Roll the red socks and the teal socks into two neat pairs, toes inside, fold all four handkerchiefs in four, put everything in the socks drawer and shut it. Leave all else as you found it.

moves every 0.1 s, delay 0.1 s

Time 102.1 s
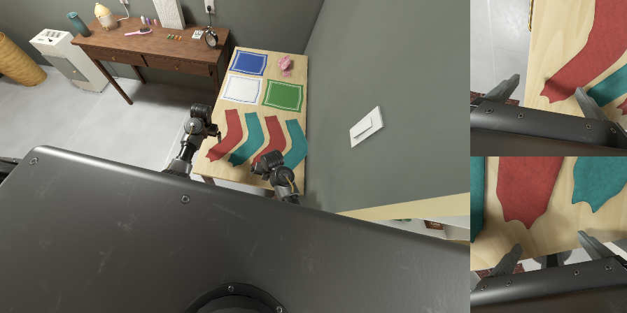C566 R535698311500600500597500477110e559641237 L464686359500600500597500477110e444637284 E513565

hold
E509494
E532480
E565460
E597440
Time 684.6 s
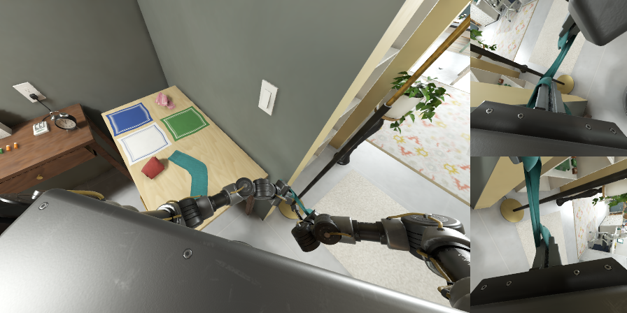C556 R590691300552566555552425541004e623608266 L570686318575565512453566442004e459638281 E515555

R489504501502495507500 L522498467
R489503501501495506500 L523498463e512499493
R492502499501496506500 L524496461e511497499
R496501497501498505500 L523496462e510497502
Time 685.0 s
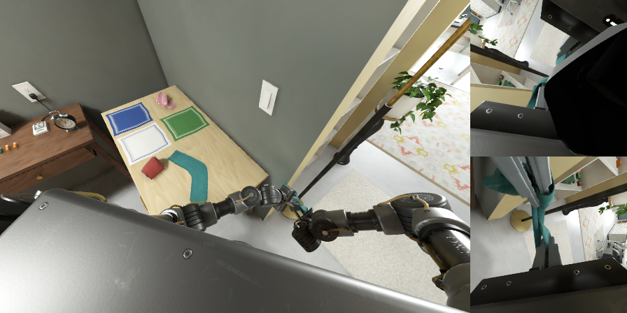C556 R586692303542568560556428542004e619602275 L574686313574565517455566440004e462638277 E515555

R499500494
R500500493500499501500 L518496467
L518495468
hold
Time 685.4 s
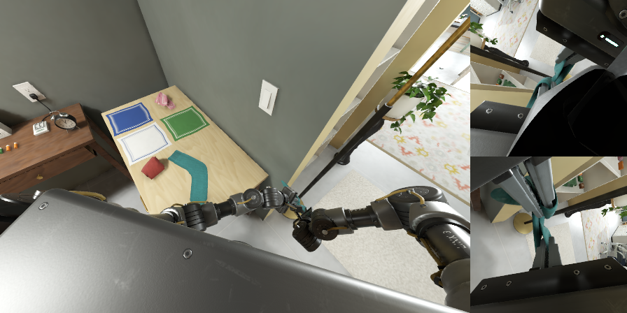C556 R585692303541568561557429542004e618601276 L574687313573566518456566439004e462638278 E515555

hold
hold
R509499484498502497500 L511496477
R518498477496504493500 L504496486
R523498472494504491500 L499496493
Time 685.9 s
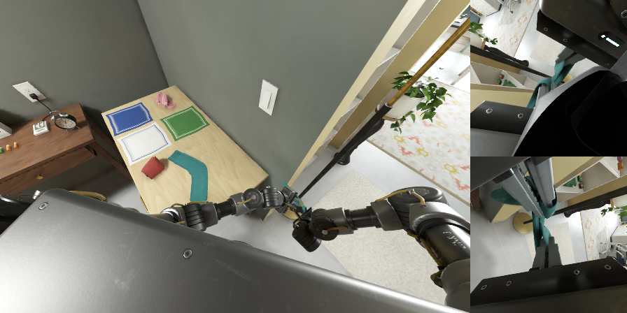C556 R587692301544568558556428542004e622604270 L573686313574565517455566440004e461638279 E515555

R523499471494503491500 L495496499
R521500471494503491500 L493498504
R520501471493503491500 L492498507
R520502470493502493500 L493499506
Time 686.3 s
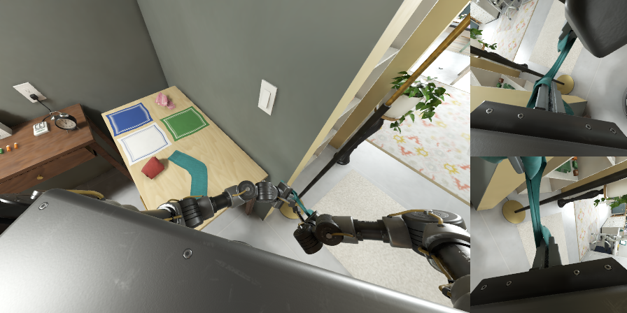C556 R593690297555565552551424541004e625609260 L570686317576564512453566442004e458637284 E515555

R518502472494500494500 L496498503
R515503475
L501499498
R512504477494499497500
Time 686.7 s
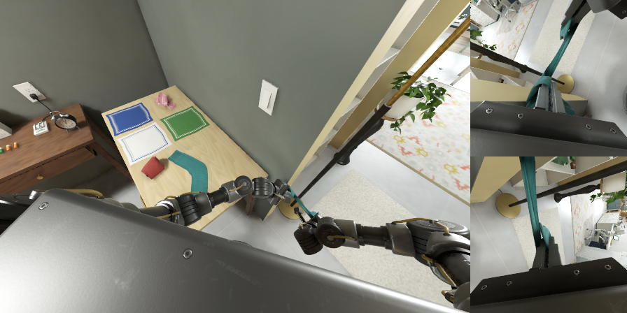C556 R596690295558564550549423541004e626610259 L567686320576564510452566442004e457637285 E515555

hold
R512505476495499497500
hold
hold
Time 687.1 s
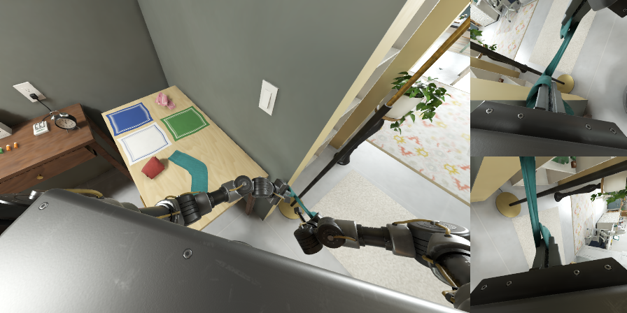C556 R596690295559564550549423541004e626610258 L567686320576564511452566442004e456637286 E515555

R505505484497497501500 L511499485
R498506490500495505500 L519498474
R493506494501494507500 L524498469
R490505497501494507500 L523498469
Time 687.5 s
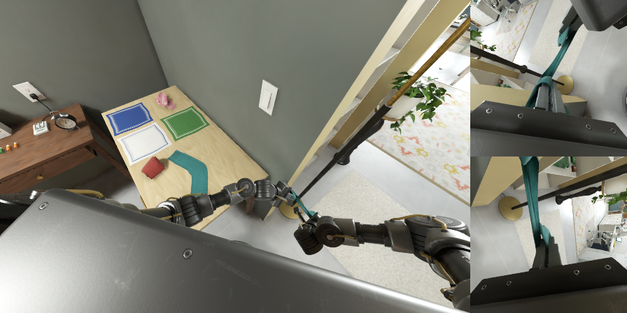C556 R593691297553565554552425540004e624607266 L571686316576564512453566442004e459638282 E515555

R489504500501494507500 L523498466
R490503500502495507500 L524496462e514499492
R493501498501496505500 L524496461e512497498
R496501496501498504500 L524495461e511496501
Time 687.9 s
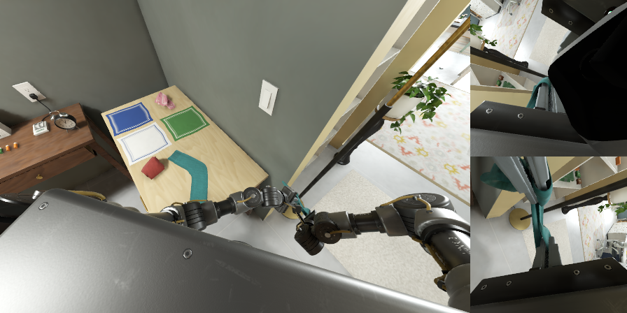C556 R588692300543568560556428541004e620601275 L575687311574565517455566440004e463638279 E515555

L521495464
hold
L519494466
hold
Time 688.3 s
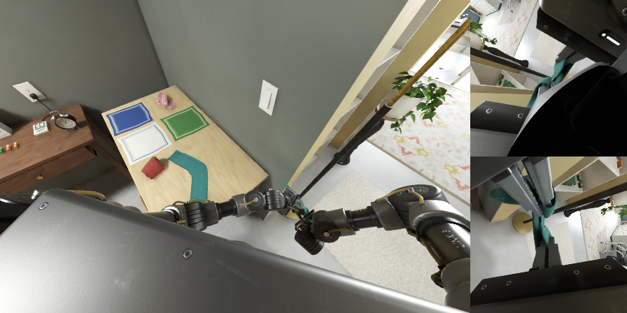C556 R587692301541568561557429541004e618601276 L576687311573566518456566439004e463637279 E515555

hold
L520495466
R503500490499500500500 L518495468
R510499483497501497500 L512494475
R518498475495503494500 L505494484
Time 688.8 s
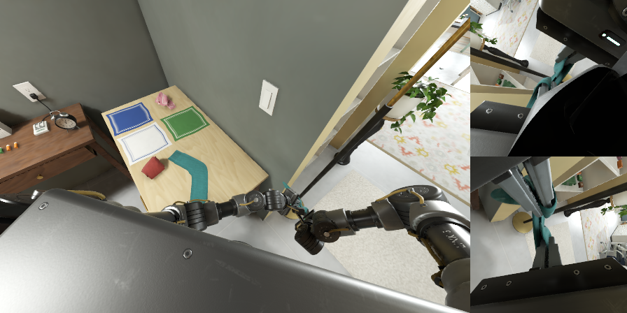C556 R588692300542568560557429541004e620602274 L576687311573566518456566439004e462637280 E515555

R522498471495504492500 L500495492
R523499470494504490500 L496496498
R522500470493503490500 L494497502
R522501469492502491500 L493498505
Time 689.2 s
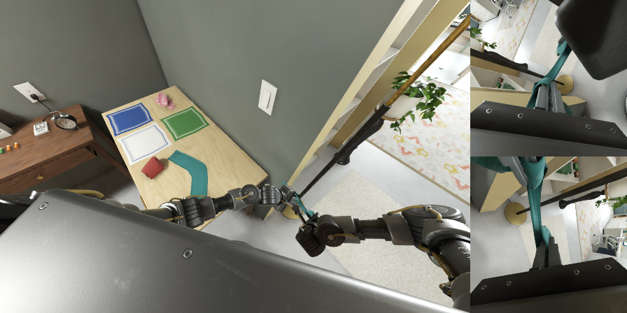C556 R594691296553566553552425541004e625607262 L572686314575565513453566442004e458637285 E515555

R520502469493501493500 L495498504
R519503470494500494500 L498498502
R502500496501500501500 L504499494 B500500500
hold
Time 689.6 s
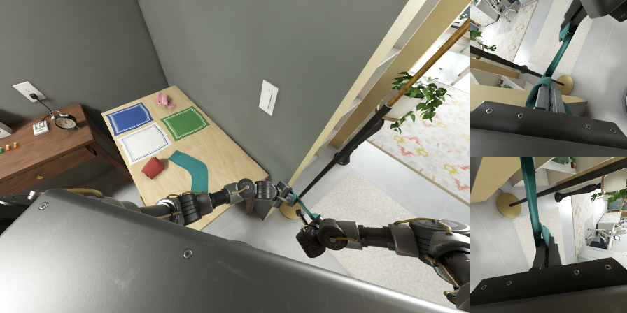C556 R597690293558564551550423540004e626608261 L569686317576564511452566442004e457636286 E515555

R504501490 L504499493
hold
hold
hold
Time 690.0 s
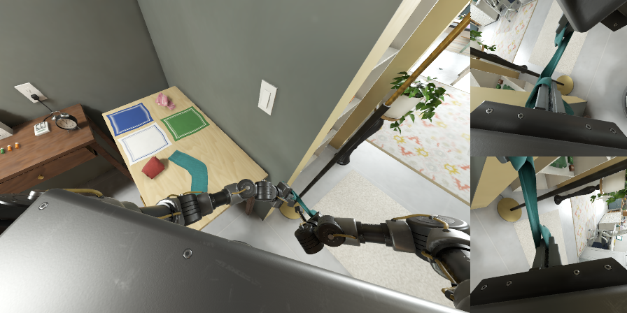C556 R595689297556564552552423538004e625608262 L570686317576564511452566442004e457637287 E515555

hold
hold
R505503487
R499504491498497501500
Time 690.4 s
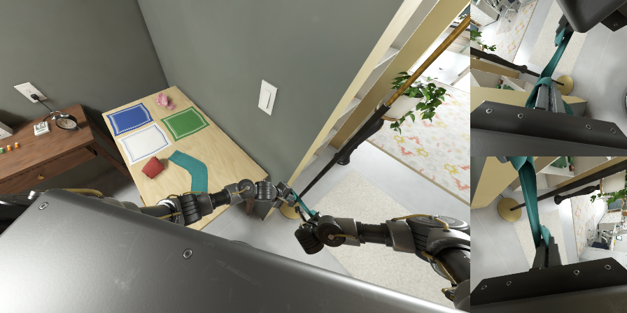C556 R595689297556564552552423538004e625608262 L570686317576564511452566442004e457637287 E515555

R493506495499494503500
R489506499499493505500
R487507501499494506500
R485506502499494506500 L501499497500500500500
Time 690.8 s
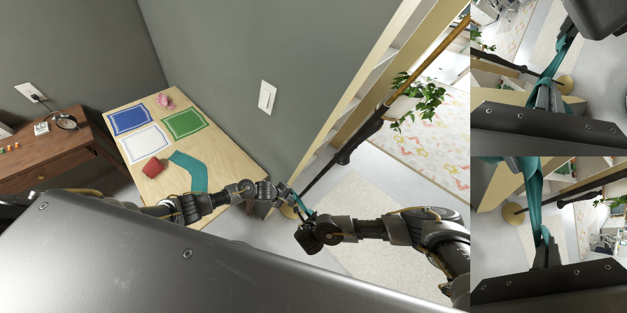C555 R591691300549566557553426541004e622605270 L570686317576564511452566442004e457637287 E515555

R485505503500494505500
R490503501500496504500
R495502499499498502500 L501499498
hold
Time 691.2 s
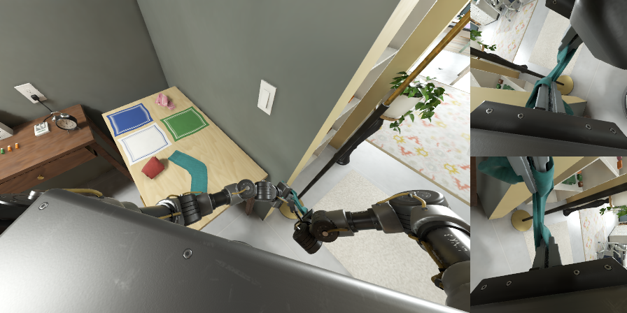C555 R586693302542568560555428543004e618602277 L569686317576564512452566442004e456637287 E515555

hold
hold
R499500496 L507499489
R501500495500500501500 L515498481
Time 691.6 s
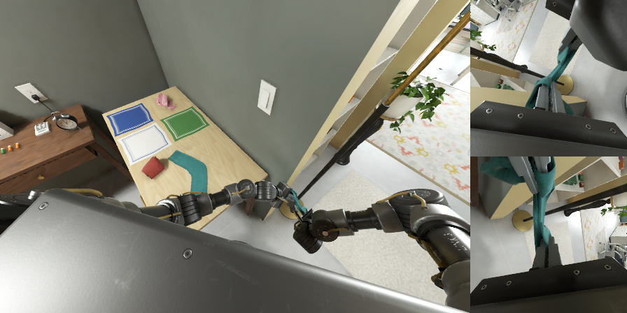C555 R586693302542569560555429543004e618602277 L569686317576564512452566442004e457637287 E515555

R502500495 L519498476
R501500495500500502500 L520498472
R501500494 L520497469500504499500
R501500492500500501500 L522496465
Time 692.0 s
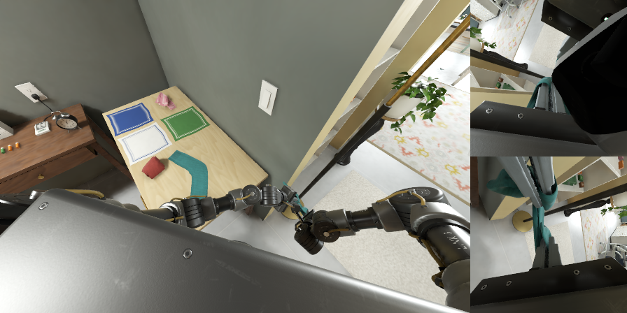C556 R587693301541569560556429542004e618601277 L574686312574565515454566441004e461637282 E515555

R502499491 L522495464
L522495463499509498500e511497499
R502500492 L521494464
R503499495501500500500 L503499495501500500500 B500500500
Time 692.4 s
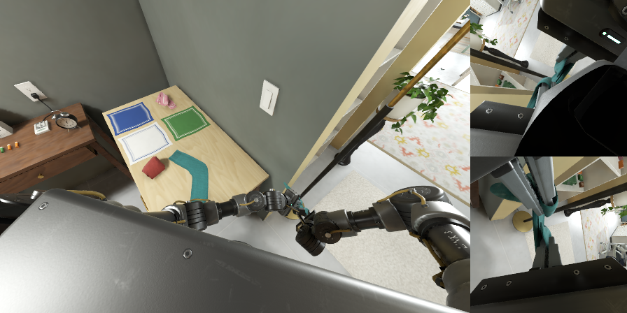C556 R588692300541569560556429542004e619601276 L577687310573566518455566440004e463637281 E515555

hold
hold
hold
hold
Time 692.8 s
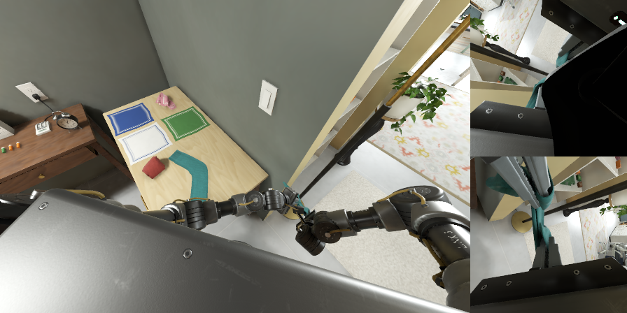C555 R588692301542567561556428541004e618601278 L574687314572566522457567439004e461637283 E515555

R499501496
hold
hold
hold
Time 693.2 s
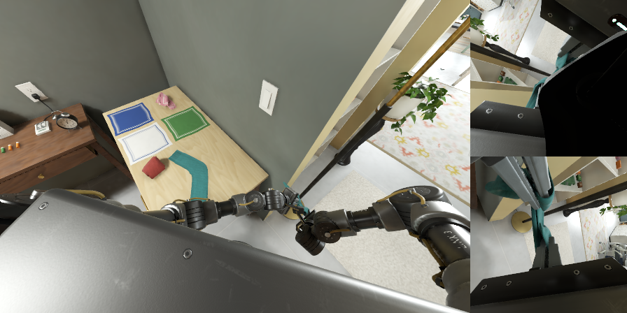C556 R588692301542567561556428541004e618601278 L575687313572566521457567439004e461637282 E515555

hold
hold
hold
R502499498 L503497493499506499500
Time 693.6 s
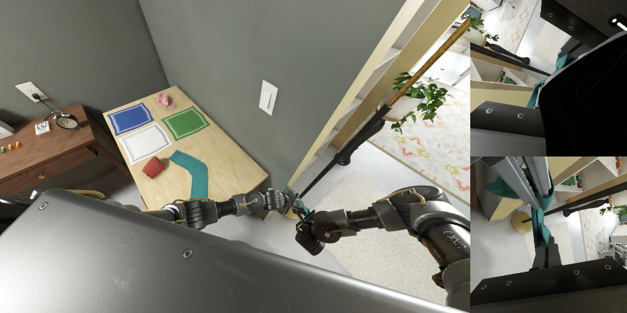C556 R588692301542567561556428541004e618601277 L575687313572566521457567439004e462637282 E515555

R503498502499499501500 L500496499498509498500
R503498505 L497496503498510498500
R503498506499500501500 L495497507498509498500
R503498506499500501500 L493498509498508498500
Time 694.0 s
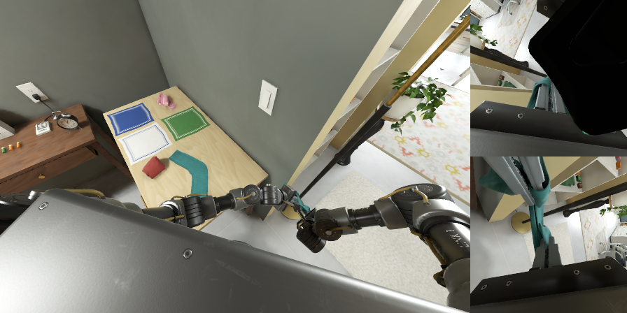C555 R589691304541568561556429541004e619599279 L573686316574565514453566442004e459636288 E515555

R502498506 L492498511498507498500
R500499504499499501500 L494498508
hold
hold
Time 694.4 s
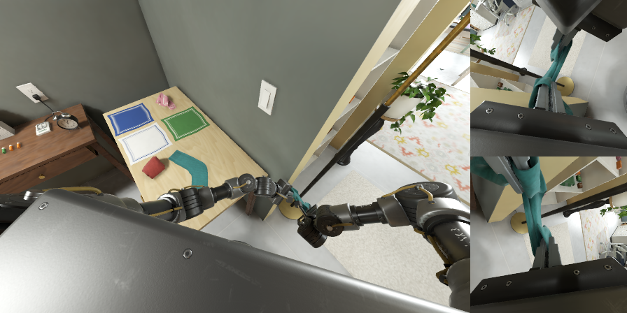C555 R590691307541568560557429542004e619597280 L570686320577564507450566444004e457634293 E515555

L500500500
hold
R499500498 L501500500
R499500498
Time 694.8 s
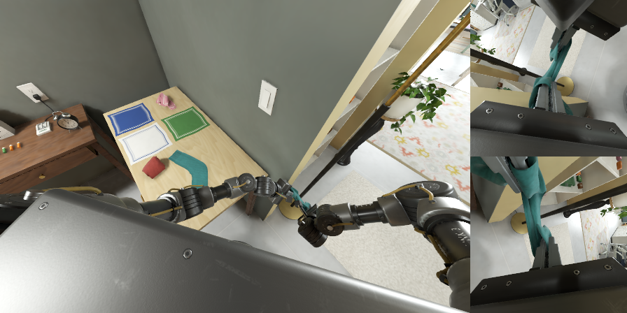C555 R590691307541568560557429542004e619597280 L570686320577564507450566444004e457634293 E515555

R505500491498502498500
R512500483495504494500 L501501499500499500500
R518499477494504491500 L502501499501498501500
R520499475494504491500 L502501499501498501500
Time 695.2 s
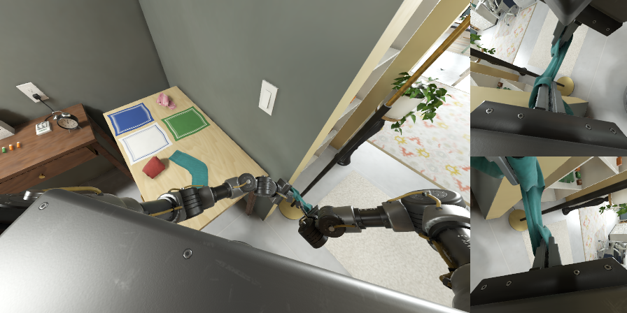C555 R594690303547568556555428542004e625602269 L570686320577564508451566444004e458634292 E515555

R519499476495504491500 L502500500
R519500475494504491500 L501501499500499500500
R518500476495502493500 L502500498
R517501476495501494500 L503499496
